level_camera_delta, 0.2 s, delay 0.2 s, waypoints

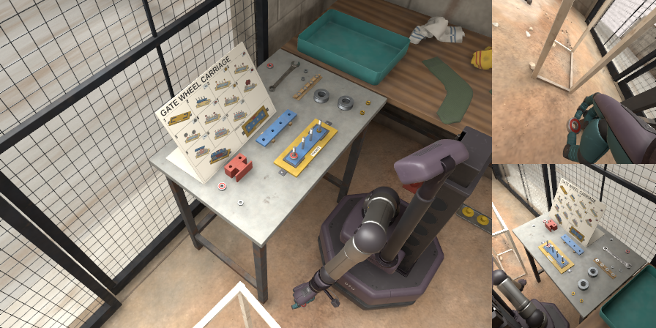R 150 1694 466, 0 100 0, -92 0 -40, 14, tips 17 26 107, 17 66 108, 7 45 63, -10 43 56, -22 42 51. Base. Camera 1883, -5 81 59, 100 6 0

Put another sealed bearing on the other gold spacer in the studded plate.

R499458501500501500486t500506498i501492497m500500500r500500500l501499501 B500500500
